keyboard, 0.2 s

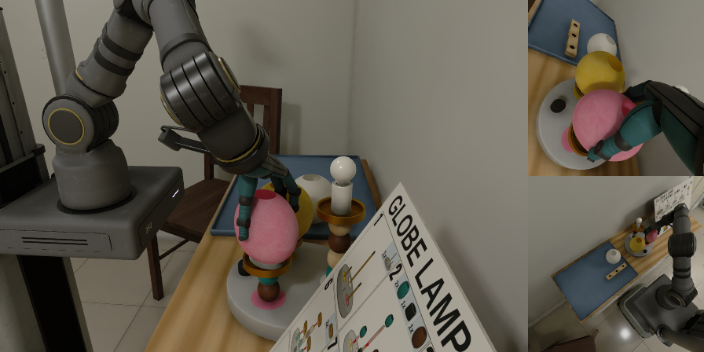R -4 255 469, -1 100 -2, 68 2 73, 69, tips 13 -3 105, 17 79 105, 3 77 106. Base. Camera 410, -1 38 93, 100 3 0

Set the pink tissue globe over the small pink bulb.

> d1 f2 s1 x15
